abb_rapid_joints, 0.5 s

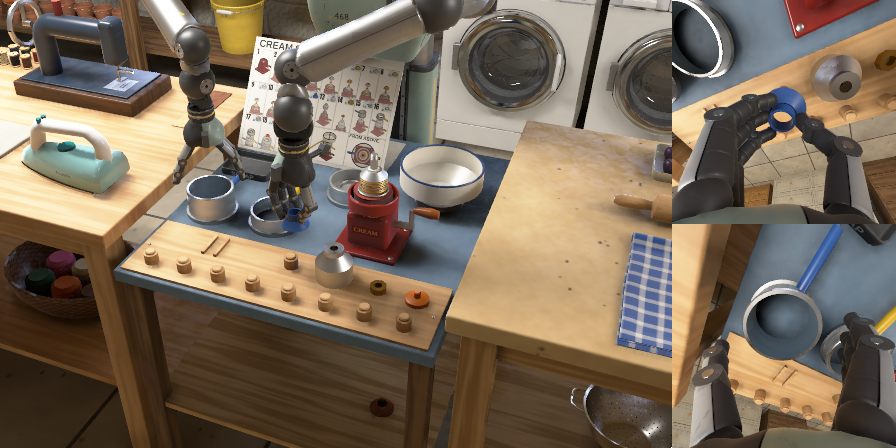R joints 106 49 -124 116 -66 1 29, 457 -264 96, -1 0 -100, -58 82 1, 126, tips 0 -76 145, 23 74 146, 0 74 147, -23 74 146. L joints 105 5 -120 77 -64 22 47, 582 14 136, -2 -3 -100, 44 90 -4, 26, tips 0 21 144, 23 -16 145, 0 -23 147, -23 -15 145. Torso joints 681. Base. Camera 1735 573 1010, -76 -31 -58, -37 93 -1
T_ROB_R: MoveAbsJ [106.3,49.0,-123.6,116.3,-66.3,0.6,29.1], vmax, fine, tool0;
T_ROB_R: g_MoveTo 126.1;
T_ROB_R: Set_thumb [0.0,-75.9,144.9];
T_ROB_R: Set_index [23.0,73.8,146.5];
T_ROB_R: Set_middle [0.0,73.6,146.8];
T_ROB_R: Set_ring [-23.0,74.0,146.4];
T_ROB_L: MoveAbsJ [104.7,5.0,-119.6,76.8,-63.8,22.0,46.8], vmax, fine, tool0;
T_ROB_L: g_MoveTo 26.0;
T_ROB_L: Set_thumb [0.0,20.7,144.2];
T_ROB_L: Set_index [23.0,-16.4,145.0];
T_ROB_L: Set_middle [0.0,-23.0,147.2];
T_ROB_L: Set_ring [-23.0,-15.5,145.0];
Set_torso [681.4];
Set_base [0.0,0.0,0.0];

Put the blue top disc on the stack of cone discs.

T_ROB_R: MoveAbsJ [106.3,49.0,-123.7,116.2,-66.3,0.6,29.0], vmax, fine, tool0;
T_ROB_R: Set_thumb [0.0,-75.8,144.9];
T_ROB_R: Set_index [23.0,73.0,146.7];
T_ROB_R: Set_middle [0.0,73.3,146.8];
T_ROB_R: Set_ring [-23.0,74.0,146.5];
T_ROB_L: MoveAbsJ [116.7,17.4,-114.5,97.5,-69.1,24.7,53.0], vmax, fine, tool0;
T_ROB_L: g_MoveTo 11.2;
T_ROB_L: Set_thumb [0.0,15.3,142.5];
T_ROB_L: Set_index [23.0,-16.4,144.8];
T_ROB_L: Set_middle [0.0,-13.3,144.4];
T_ROB_L: Set_ring [-23.0,-15.2,144.9];
Set_base [0.1,0.1,0.0];
